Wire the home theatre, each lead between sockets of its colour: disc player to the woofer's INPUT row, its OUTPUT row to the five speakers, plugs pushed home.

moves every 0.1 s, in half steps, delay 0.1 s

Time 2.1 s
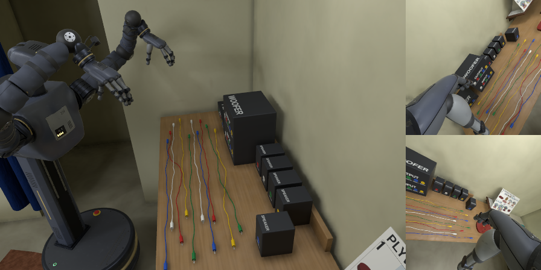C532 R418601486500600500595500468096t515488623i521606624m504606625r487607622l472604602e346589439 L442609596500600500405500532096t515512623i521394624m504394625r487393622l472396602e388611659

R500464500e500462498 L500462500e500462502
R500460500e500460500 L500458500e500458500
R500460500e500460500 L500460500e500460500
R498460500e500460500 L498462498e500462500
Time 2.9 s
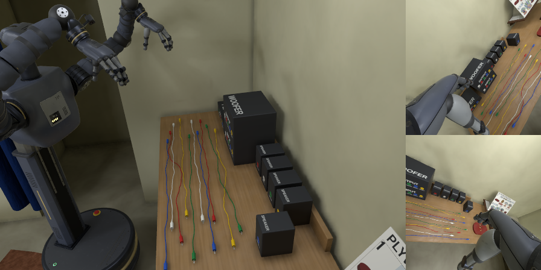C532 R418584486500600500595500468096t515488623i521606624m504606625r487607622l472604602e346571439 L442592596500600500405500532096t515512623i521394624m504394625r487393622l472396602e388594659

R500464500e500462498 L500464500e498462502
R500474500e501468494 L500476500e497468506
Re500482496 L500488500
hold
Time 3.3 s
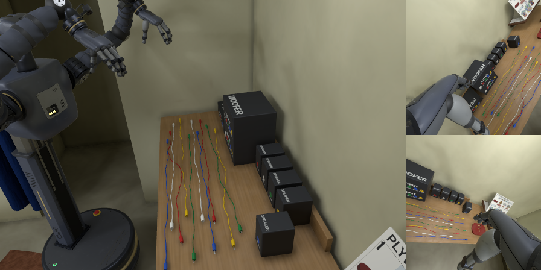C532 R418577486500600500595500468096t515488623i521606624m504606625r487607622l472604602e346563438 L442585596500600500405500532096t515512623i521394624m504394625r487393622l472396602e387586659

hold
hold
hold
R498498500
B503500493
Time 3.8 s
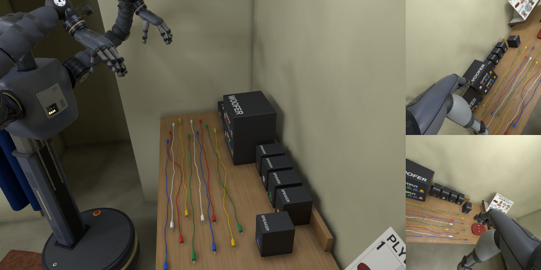C532 R419577486500600500595500468096t515488623i521606624m504606625r487607622l472604602e346563438 L442585596500600500405500532096t515512623i521394624m504394625r487393622l472396602e387585660

B509500479
R502500496 L502500496 B515499461
L507502490 B521499447
R504504488 B525499438
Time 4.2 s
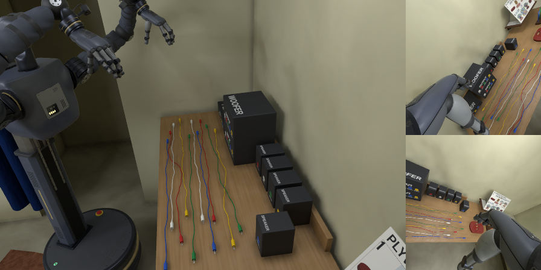C532 R417577479500600499593500463096t515488623i521606624m504606625r487607622l472604602e343563435 L447585588500600499407500537096t515512623i521394624m504394625r487393622l472396602e397585653

L502500492 B528498434
B527498434
B524499441
B520499453
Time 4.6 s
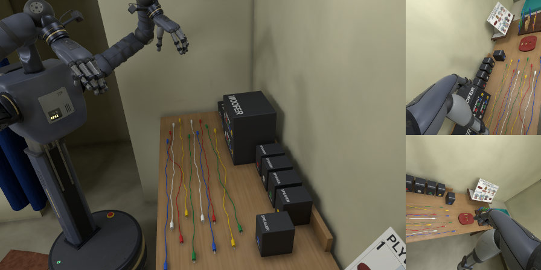C532 R412578453500600500584500445096t515488623i521606624m504606625r487607622l472604602e330563425 L463585553500600500416500555096t515512623i521394624m504394625r487393622l472396602e426585629

B514499466
B507500483
R500496506 L498498509 B503500500
R498496509 B505500513
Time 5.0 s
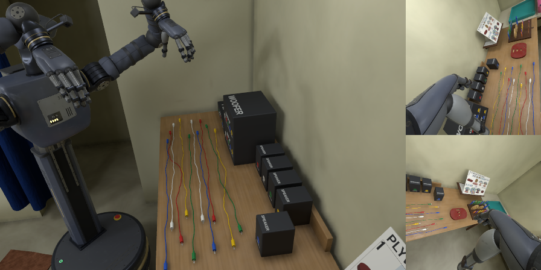C532 R408578439500600500578500437096t515488623i521606624m504606625r487607622l472604602e323563421 L469585534500600501422499563096t515512623i521394624m504394625r487393622l472396602e440585613

B509500524
R504502501 B514500535
L505502497 B519501545
R506502499 L504502499 B523501554
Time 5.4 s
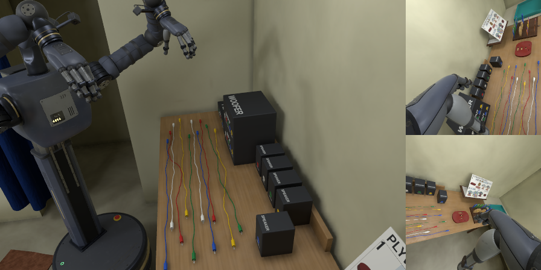C532 R416577444500600500581500442096t515488623i521606624m504606625r487607622l472604602e333563419 L470585542500600500419500558096t515512623i521394624m504394625r487393622l472396602e437585619

R505500503 B527501561
B529502568
L500500504 B531502575
R502500502 B532502577
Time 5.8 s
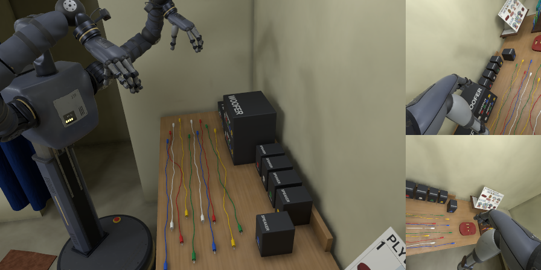C532 R441577455500600500590500457096t515488623i521606624m504606625r487607622l472604602e364563417 L477585562500600500410500543096t515512623i521394624m504394625r487393622l472396602e431585631

B534502578
B534502580
B534503580
B532502577
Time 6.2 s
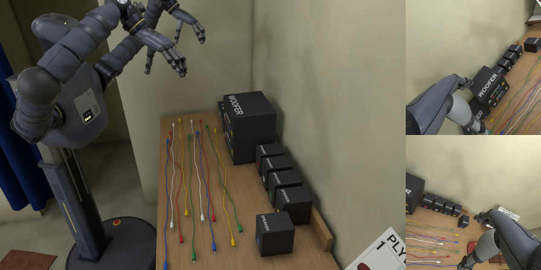C532 R470577477500600500598500480096t515488623i521606624m504606625r487607622l472604602e404563421 L480585589500600500402500520096t515512623i521394624m504394625r487393622l472396602e418585646

B530502571
B528502565
B525502559
B521501549
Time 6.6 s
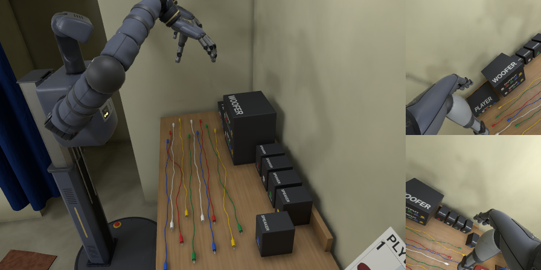C532 R491577503500600500600500501096t515488623i521606624m504606625r487607622l472604602e438563434 L476585615500600500400500499096t515512623i521394624m504394625r487393622l472396602e404586656

L499498497 B517501539
R497498496 B513501530
B509501520
R496498495
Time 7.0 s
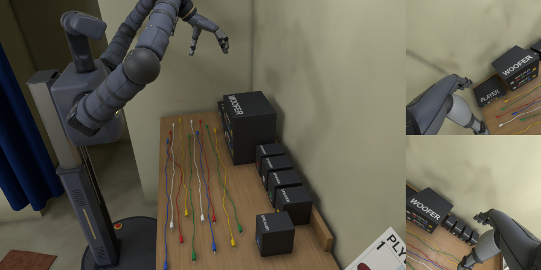C532 R501577520500600500599500514096t515488623i521606624m504606625r487607622l472604602e457563445 L472585629500600500401500486096t515512623i521394624m504394625r487393622l472396602e395585661

L500500496
hold
hold
hold
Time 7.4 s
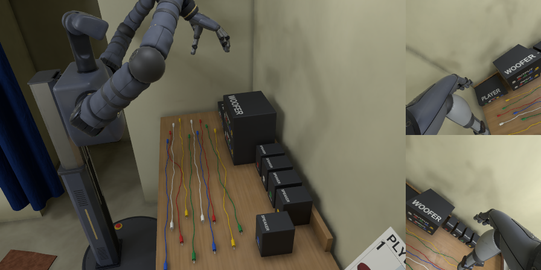C532 R501577521500600500599500515096t515488623i521606624m504606625r487607622l472604602e459563446 L472585630500600500401500485096t515512623i521394624m504394625r487393622l472396602e394585661

L501500503
hold
hold
R499500497
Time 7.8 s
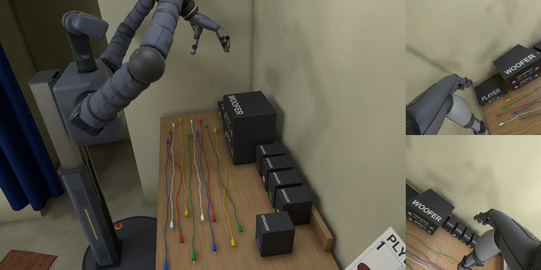C532 R501577521500600500599500515096t515488623i521606624m504606625r487607622l472604602e459563446 L472585630500600500401500485096t515512623i521394624m504394625r487393622l472396602e394585661

hold
R500500500 B500500500 E499501
E483514
E456537
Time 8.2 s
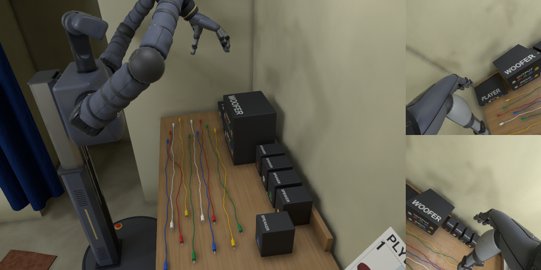C532 R501577521500600500599500515096t515488623i521606624m504606625r487607622l472604602e459563446 L472585630500600500401500485096t515512623i521394624m504394625r487393622l472396602e394585661

E428561
E415572
E424564
hold
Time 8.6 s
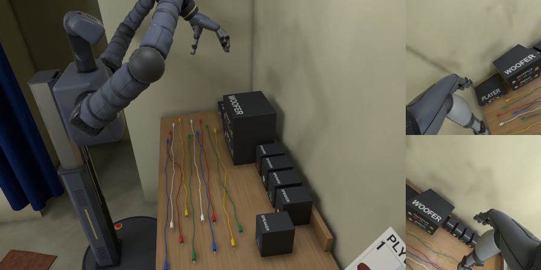C532 R501577521500600500599500515096t515488623i521606624m504606625r487607622l472604602e459563446 L472585630500600500401500485096t515512623i521394624m504394625r487393622l472396602e394585661

hold
hold
hold
hold
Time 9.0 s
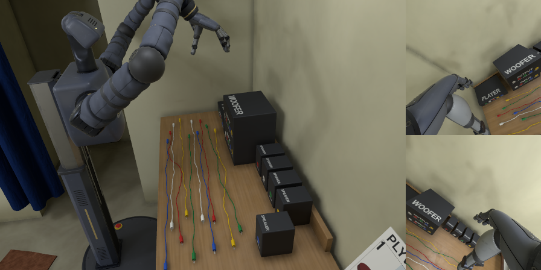C532 R501577521500600500599500515096t515488623i521606624m504606625r487607622l472604602e459563446 L472585630500600500401500485096t515512623i521394624m504394625r487393622l472396602e394585661

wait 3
Li499500500m500510500r500504501
Li497500500m500534493r500524499l501512505
Li495500500m501555471r501558481l504543504
Li495500500m502549457r502559455l507563480
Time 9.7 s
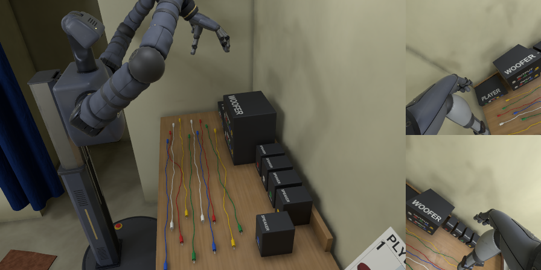C532 R501577521500600500599500515096t515488623i521606624m504606625r487607622l472604602e459563446 L472585630500600500401500485091t515512623i519394624m504418622r487410622l473403606e394585661

Lm502526462r503537450l506550456
Lr501511468l502522458
Lm500502493r501501489l500502477
Lm500501495l500499492
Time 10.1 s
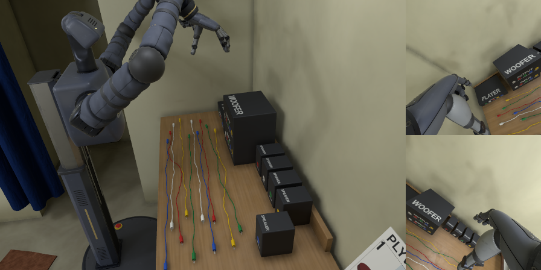C532 R501577521500600500599500515096t515488623i521606624m504606625r487607622l472604602e459563446 L472585630500600500401500485072t515512623i515395624m506456579r490460571l478463565e394585661

Lm500500496r500499495l501499496
hold
Lr500500498
Ri499500500m500490500r500497501 Lr500500499
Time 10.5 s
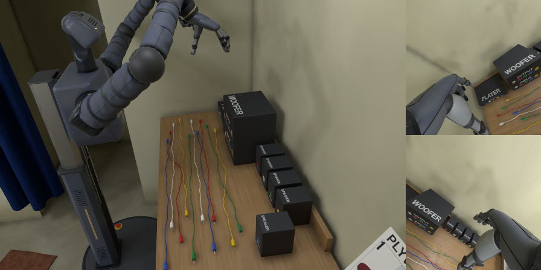C532 R501577521500600500599500515096t515488623i521606624m504606625r487607622l472604602e459563446 L472585630500600500401500485072t515512623i515395624m506456575r490460566l479461560e394585661

Ri497500500m500466493r500476499l501488505
Ri495500500m501445471r501442481l504457504
Ri495500500m502451457r502440455l507437480
Rm502474462r503463450l506450456
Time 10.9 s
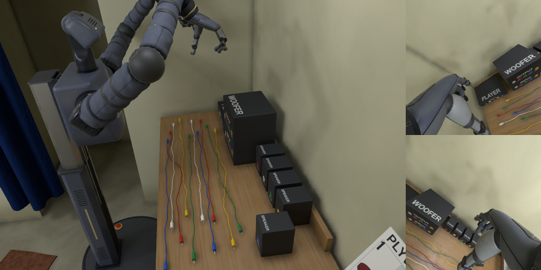C532 R501577521500600500599500515079t515488623i517605624m505559608r488562613l474574609e459563446 L472585630500600500401500485072t515512623i515395624m506456575r490460566l479461560e394585661

Rm501492480r501489468l502478458
Rm500498493r501499489l500498477
Rm500500495l500501492
Rm500500496r500501495l501501496
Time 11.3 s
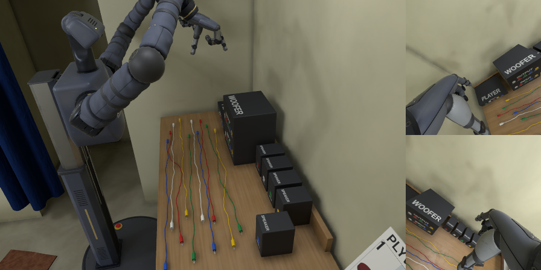C532 R501577521500600500599500515071t515488623i515605624m506543578r490539571l478538563e459563446 L472585630500600500401500485072t515512623i515395624m506456575r490460566l479461560e394585661

hold
hold
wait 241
R500500502
R501504506504500501500
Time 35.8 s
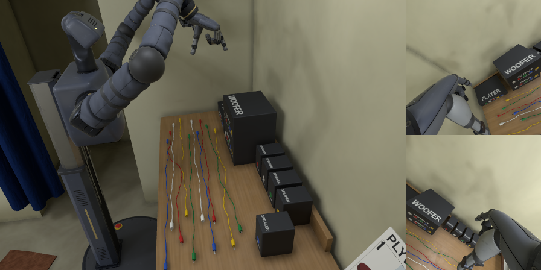C532 R501577521500600500599500515072t515488623i515605624m506543575r490540566l479539560e459563446 L472585630500600500401500485072t515512623i515395624m506456575r490460566l479461560e394585661

R502510514510500504500
R501516522515500506500
R501522531521500509500
R502528541528500513500e513520494
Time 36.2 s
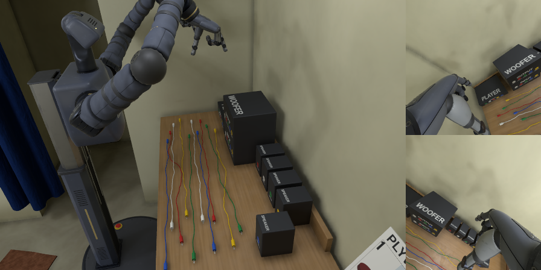C532 R501579524497600506599502515072t515488623i515605624m506543575r490540566l479539560e460564446 L472585630500600500401500485072t515512623i515395624m506456575r490460566l479461560e394585661

R499530548534500517500e513522492
R496532554539502522500e517530493
R493532560544504527500e521538493
R490530563550508532500e522544491
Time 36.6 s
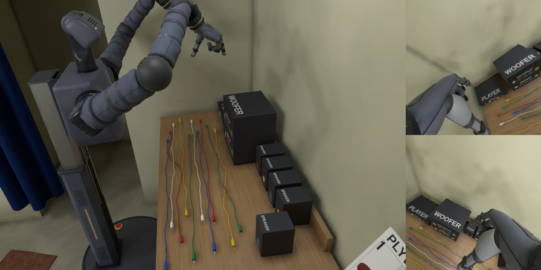C532 R500585536485594530598510516072t515488623i515605624m506543575r490540566l479539560e464570445 L472585630500600500401500485072t515512623i515395624m506456575r490460566l479461560e394585661

R486524567555510539500e522548491
R484518566558512545500e522552489
R484512562561514552500e520556487
R487504557563516561500e518558487
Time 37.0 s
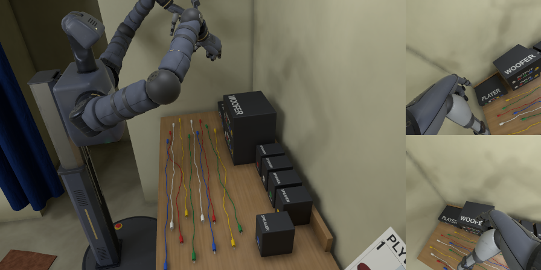C532 R497590551465568564593531517072t515488623i515605624m506543575r490540566l479539560e468579443 L472585630500600500401500485072t515512623i515395624m506456575r490460566l479461560e394585661

R493496547564520569500
R500490536565522577500
R510486524566524583500
R524484512565524589500e507572483
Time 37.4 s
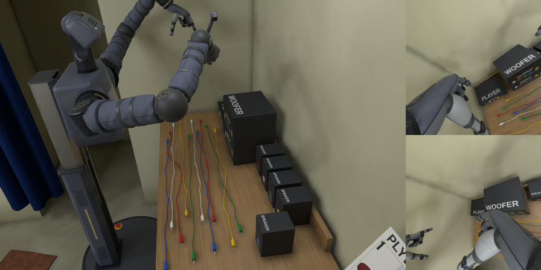C532 R495587563457510590572563528072t515488623i515605624m506543575r490540566l479539560e472593441 L472585630500600500401500485072t515512623i515395624m506456575r490460566l479461560e394585661

R537488496566524593500e502568484
R551496482565524599500e497572479
R564508465565524601500e495576481 Le502502500
R574524453567526604500
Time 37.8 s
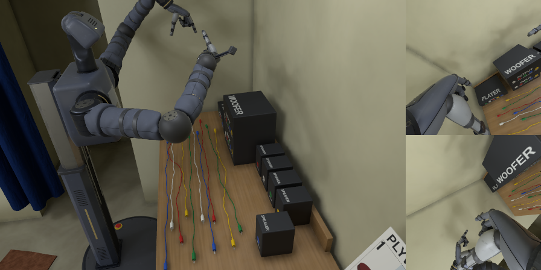C532 R504582563491446583527579555072t515488623i515605624m506543575r490540566l479539560e473608437 L472585630500600500401500485072t515512623i515395624m506456575r490460566l479461560e394585661

R582544440567526604500
R582566428567526602500e481578481
R577584419567528600500e477566478
R570602414568530596500e475562480
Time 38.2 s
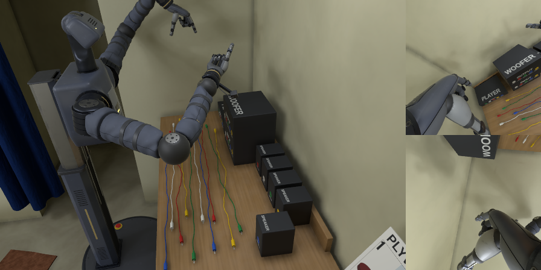C532 R524591549556431546489548587072t515488623i515605624m506543575r490540566l479539560e470624433 L472585630500600500401500485072t515512623i515395624m506456575r490460566l479461560e394585661

R559618410567532591500e473560482
R543630406565536587500e469558481
R527638405562538581500e466554483
R511642407559542574500e466548483
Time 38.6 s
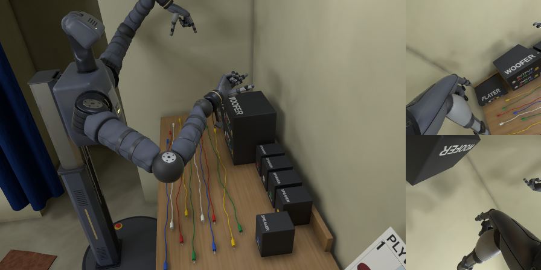C532 R538617528597475501497493600072t515488623i515605624m506543575r490540566l479539560e464637428 L472585630500600500401500485072t515512623i515395624m506456575r490460566l479461560e394585661

R494644408554544567500e466542483
R481644404547548560500e465538480
R473648388538554556500e460532473
R462652369526558553500e453524466
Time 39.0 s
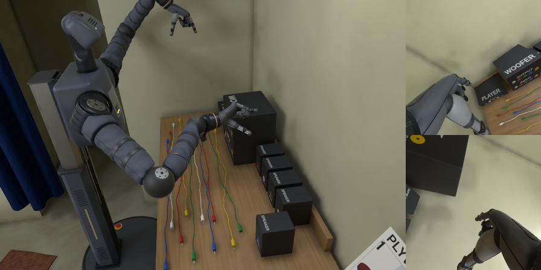C532 R537651506591531471540463584072t515488623i515605624m506543575r490540566l479539560e456646424 L472585630500600500401500485072t515512623i515395624m506456575r490460566l479461560e394586661

R448648356515558547500e447516461
R437632359508556542500e449508462
R431610372502552537500e457504467
R428588388499548530500e462500472
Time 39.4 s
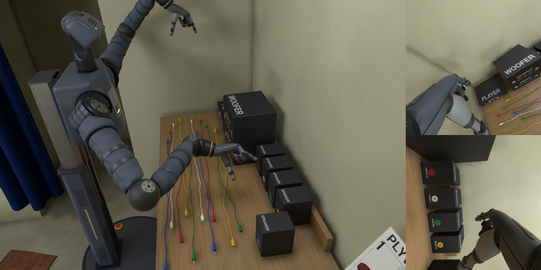C532 R525684476555564446581474553072t515488623i515605624m506543575r490540566l479539560e445650416 L472585630500600500401500485072t515512623i515395624m506456575r490460566l479461560e394585661

R434568407498542524500
R441552424497534520500
R453536440496526515500
R464524456496518512500
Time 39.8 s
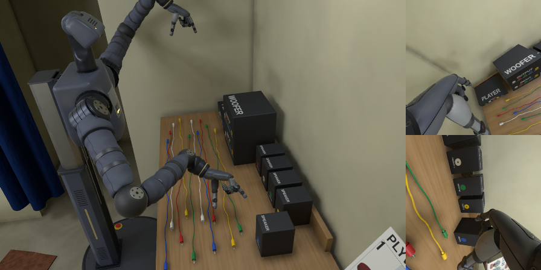C532 R509700454523571434597491525072t515488623i515605624m506543575r490540566l479539560e437650410 L472585630500600500401500485072t515512623i515395624m506456575r490460566l479461560e394585661

R478514474497510508500
R491506491498504502500
hold
hold
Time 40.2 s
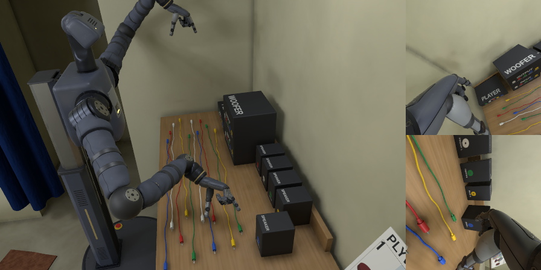C532 R504704448514571431599497516072t515488623i515605624m506543575r490540566l479539560e435649408 L472585630500600500401500485072t515512623i515395624m506456575r490460566l479461560e394585661

R500498500
hold
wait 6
R506504501t500502500i500496501 L502520500506500501500t500498500i500504501
R510508502t500510502i500484502 L506544501514500502500t500490502i500516502
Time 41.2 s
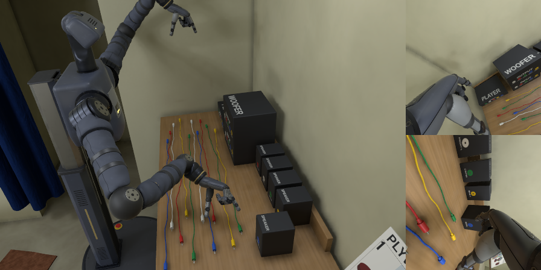C532 R504703448514571431599497516072t515488623i515605624m506543575r490540566l479539560e435649408 L472585630500600500401500485072t515512623i515395624m506456575r490460566l479461560e394585661

R512508502t500513501i500483501 L512568504516500502500t500487501i500517501
R512508502t500515500i500487500 L514582504516500500500t500485500i500513500
R512508502t500511500i500489500 L515594506516500500500t500489500i500511500
R512508502t500512500i500487500 L515602506516500502500t500488500i500513500e491528509
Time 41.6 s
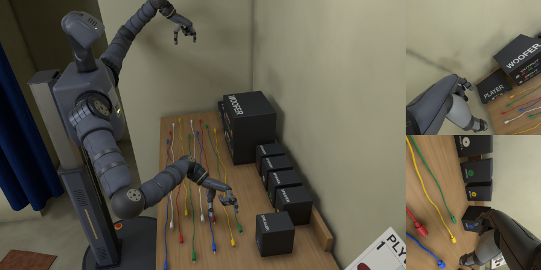C532 R506705448514571430599497516049t515501624i515588625m506543575r490540566l479539560e436650410 L474598631499599511401500485050t515499624i515412625m506456575r490460566l479461560e393590663

R512508500t500514500i500487500 L515604506516500502500t500486500i500513500e491524507
R512508502t500512500i500488500 L515604504516500500500t500488500i500512500
R512508502t500510500i500488500 L515606504516500500500t500490500i500512500
R512508502t500509500i500495500 L517606507516500502500t500491500i500505500
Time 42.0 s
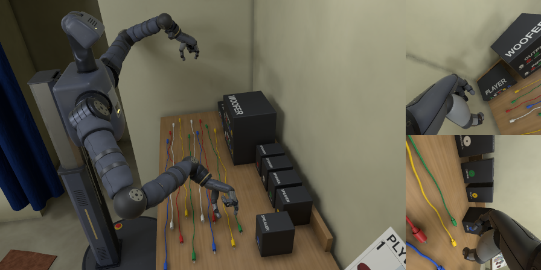C532 R509707448514571430599497516026t515517624i515573625m506543575r490540566l479539560e437652411 L477620633497597523401501485027t515483624i515427625m506456575r490460566l479461560e392596664

R512508502t500509500i500495500 L517606507516500502500t500491500i500505500
R512508500t500502499i500494499m500500499 L515606504516500500500t500498499i500506499
R510510500t501515496i503479494m500500497r500500498l500501498 L515606504516500500500t501485496i503521494m500500497r500500498l500499498e525514498
R510510502t500502500i500499500m500501500r501500500l500501500 L515606506516500500500t500498500i500501500m500500499r500500501l500499500e531510495
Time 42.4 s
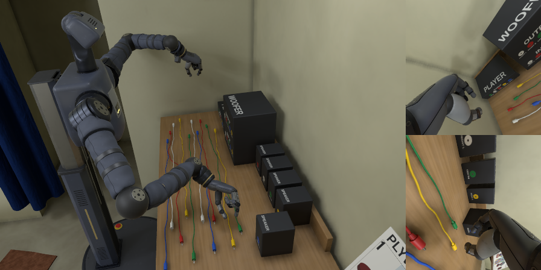C532 R511709448514571430599497516013t515526624i515565625m506543574r490540566l479539560e438653413 L480643634496594534401501484013t515474624i515435625m506456575r490460566l479461560e395601665

R510510502t501514497i502490497m500500499r500500499l500500499 L515606506516500500500t501487497i502509497m500500499r500500499l500500499
R512508502t499496502i498511503m500500502r500500501l500500501 L515606506514500502500t499504502i498489503m500500502r500500501l500500501
R512508500 L515606506514500502500m500500501
R510510502i498509502m500500501 L515606506516500500500t499506502e555524484
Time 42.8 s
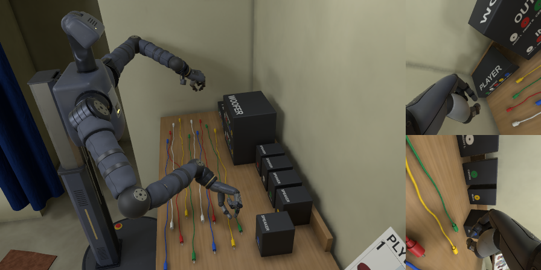C532 R514711449514571430599497516000t516536622i517555623m506544573r490540565l478539559e439654414 L484666636494589545401501485000t516465622i517445623m506456573r490460565l479461559e403605663

R510510502500502502500 L515606506516500500500e562530477
R510510502 L515604504516500500500e565536476
R510510500500500500500 L515606504516500502500e561544471
R510510500 L515604506516500500500e553560470
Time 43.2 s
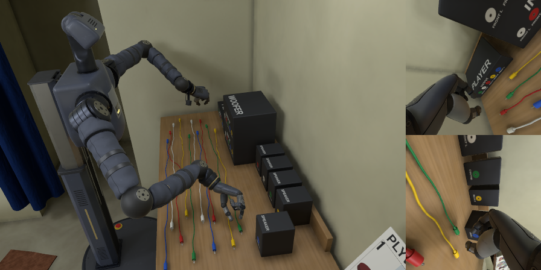C532 R516713449512571430599498515009t515529624i515564625m506544574r490540566l478539559e440656416 L487689638493583555401502484010t515471624i515436625m506456574r490460566l478461559e416611659

R508512501 L511598506516500500500e543566470
R508510501 L510588504516500500500
R506512501 L508570503516500500500
R504512501 L506552501514500502500
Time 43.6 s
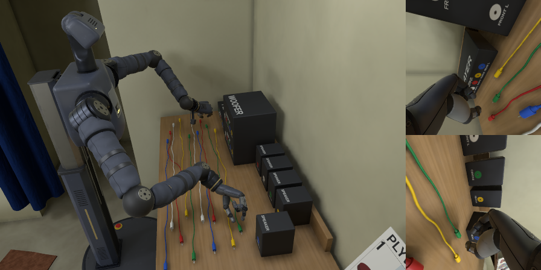C532 R518715449513571430599497515009t515529624i515564625m506544574r490540566l478539559e441657417 L490710639492575565401503485010t515471624i515436625m506456574r490460566l478461559e427624652

R502508500 L502526498508500501500
L500508498
hold
L498498500500500500500
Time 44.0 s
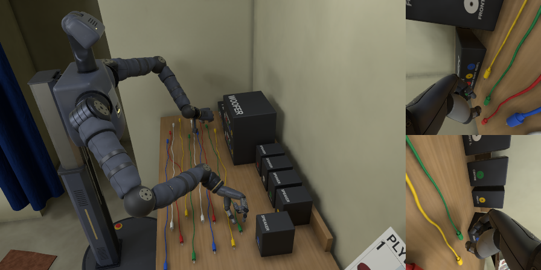C532 R519717449513571430599497515009t515529624i515564625m506544574r490540566l478539559e441658418 L491717640491571570401503485010t515471624i515436625m506456574r490460566l478461559e431629648

L500498500
hold
L500500500
R500510498 L500510500
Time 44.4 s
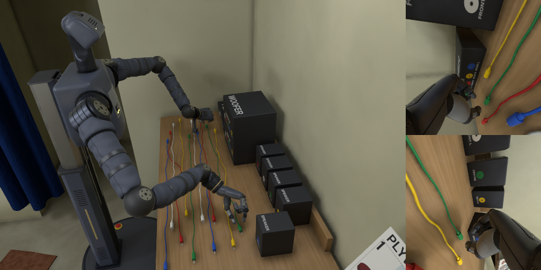C532 R519717449513571430599497515009t515529624i515564625m506544574r490540566l478539559e441658418 L491717640491571570401503485010t515471624i515436625m506456574r490460566l478461559e431629648

R498526498 L500526502
R498536498 L500534502
R500534498e503506509 L500532500
R500526498 L500526500
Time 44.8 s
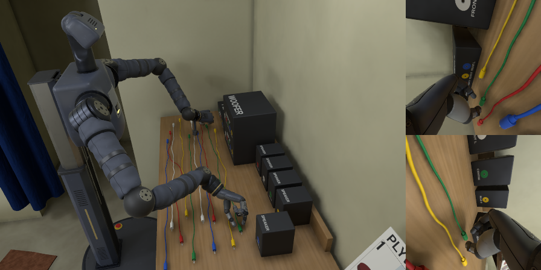C532 R518722449513571430599497515009t515529624i515564625m506544574r490540566l478539559e441659419 L491722640491571570401503485010t515471624i515436625m506456574r490460566l478461559e431632647

R500516500 L500516500
R500510502 L500508500
hold
Rt503500500 Lt502500500
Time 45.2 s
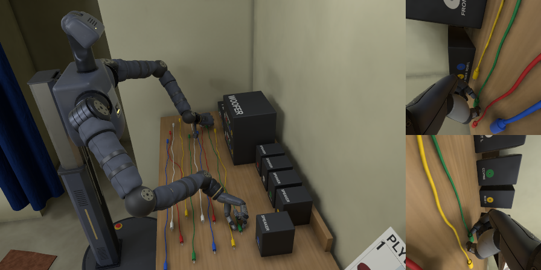C532 R519725449513570430599497515009t513529624i515564625m506544574r490540566l478539559e441660420 L491725640491571570401503485009t513471624i515436625m506456574r490460566l478461559e432634645

Rt502505500i500497500 Lt502496500i501504500
Rt502506500i500496500 Lt502495500i501505500
Li501506500
Rt502506500i501494500 Lt502495500i501507500
Rt502505500i501494500 Lt501495500i501508499
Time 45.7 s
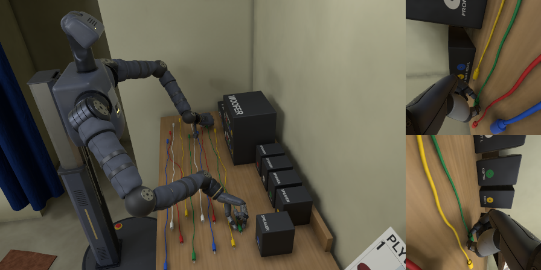C532 R519725449513570430599497515005t513533624i515562626m506544574r490540566l478539559e441660421 L491725640492571570401503485005t514467624i515438626m506456574r490460566l478461559e432634645

Rt502505500i501493500 Li501509499
Rt501501500i501494499 L498506502t501499500i501506499
Rt502506498i502491497m500500499r500500499 Lt502494498i502510497m500500499r500500499l500500499
Rt502512496i502486495m500500497r500500497l501500498 Lt502488495i502515494m500500497r500500497l501500497
